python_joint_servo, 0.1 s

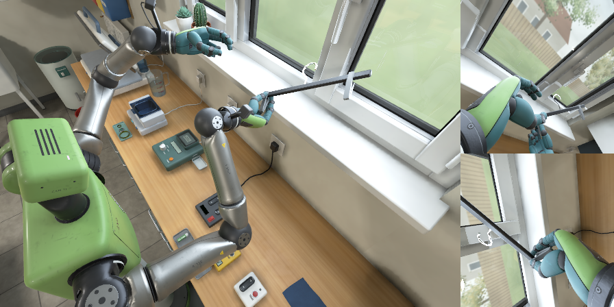R joints 78 -1 -35 98 10 -99 170, 636 28 538, 82 55 16, 47 -48 -74, 4, tips 16 36 123, 23 56 125, 6 55 125, -10 43 56, -22 42 51. L joints 119 55 -71 104 74 -53 122, 556 146 660, 44 -89 -13, -89 -45 -1, 36, tips 15 -21 124, 24 -72 125, 7 -72 126, -10 -40 65, -21 -39 59. Camera 254 -420 981, 31 55 -77, 87 -50 0
right.servo_j([1.358, -0.025, -0.602, 1.709, 0.170, -1.730, 2.969])
right.gripper.move(0.004)
right.move_thumb(0.016, 0.036, 0.123)
right.move_index(0.023, 0.056, 0.125)
right.move_middle(0.006, 0.055, 0.125)
right.move_ring(-0.010, 0.043, 0.056)
right.move_little(-0.022, 0.042, 0.051)
left.servo_j([2.076, 0.954, -1.236, 1.813, 1.295, -0.926, 2.137])
left.gripper.move(0.036)
left.move_thumb(0.015, -0.021, 0.124)
left.move_index(0.024, -0.072, 0.125)
left.move_middle(0.007, -0.072, 0.126)
left.move_ring(-0.010, -0.040, 0.065)
left.move_little(-0.021, -0.039, 0.059)

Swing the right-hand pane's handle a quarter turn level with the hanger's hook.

right.servo_j([1.381, -0.058, -0.520, 1.654, 0.235, -1.699, 3.011])
right.gripper.move(0.000)
right.move_thumb(0.020, 0.069, 0.107)
right.move_index(0.019, 0.035, 0.115)
right.move_middle(0.005, 0.037, 0.115)
left.move_thumb(0.015, -0.020, 0.125)
left.move_index(0.024, -0.071, 0.125)
